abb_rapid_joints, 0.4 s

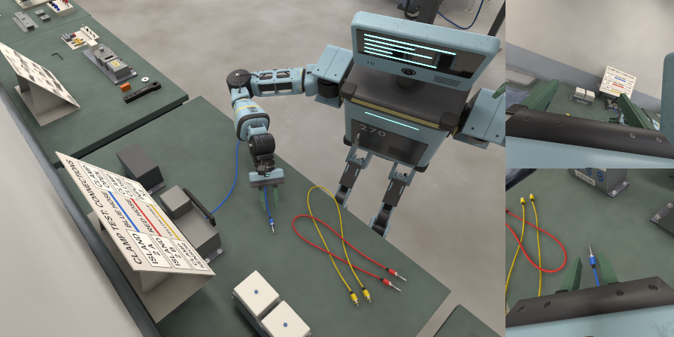R joints 95 71 -78 123 69 -44 16, 517 -240 75, 53 45 -72, 65 -76 0, 31. L joints 73 99 33 142 -77 63 61, 284 262 523, 92 -37 -7, -36 -92 17, 110. Torso joints 415. Base. Camera 1072 81 1025, -53 -37 -76, -53 85 -4
T_ROB_R: MoveAbsJ [94.6,70.6,-77.6,122.5,69.1,-44.1,15.7], vmax, fine, tool0;
T_ROB_R: g_MoveTo 31.0;
T_ROB_L: MoveAbsJ [73.3,98.8,32.8,141.8,-77.0,62.9,60.9], vmax, fine, tool0;
T_ROB_L: g_MoveTo 110.0;
Set_torso [414.8];
Set_base [0.0,0.0,0.0];

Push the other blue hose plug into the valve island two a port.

T_ROB_R: MoveAbsJ [92.8,68.5,-78.2,120.7,66.4,-42.9,16.7], vmax, fine, tool0;
T_ROB_L: MoveAbsJ [73.2,98.9,32.8,141.8,-77.1,62.9,60.9], vmax, fine, tool0;
Set_base [0.1,0.0,0.0];
